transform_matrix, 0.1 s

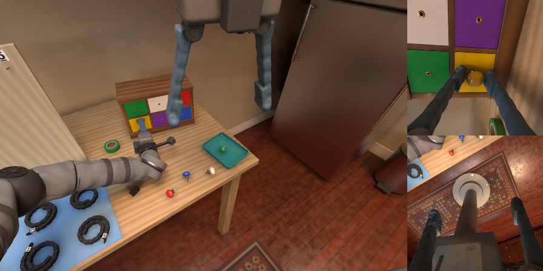R 327 -94 1255, 0 0 -100, 5 -100 0, 124. L 767 98 870, 98 15 -12, -13 6 -99, 34. Camera 100 -18 1430, 70 -16 -70, -22 -98 0
right matrix: 0.999 0.047 0.000 0.327 0.047 -0.999 0.001 -0.094 0.000 -0.001 -1.000 1.255; gripper: 0.124
left matrix: 0.144 -0.129 0.981 0.767 -0.986 0.062 0.153 0.098 -0.080 -0.990 -0.119 0.870; gripper: 0.034

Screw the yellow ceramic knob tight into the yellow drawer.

right matrix: 0.999 0.047 0.000 0.327 0.047 -0.999 0.000 -0.094 0.000 0.000 -1.000 1.255
left matrix: 0.193 -0.044 0.980 0.767 -0.870 -0.470 0.150 0.099 0.454 -0.882 -0.129 0.870
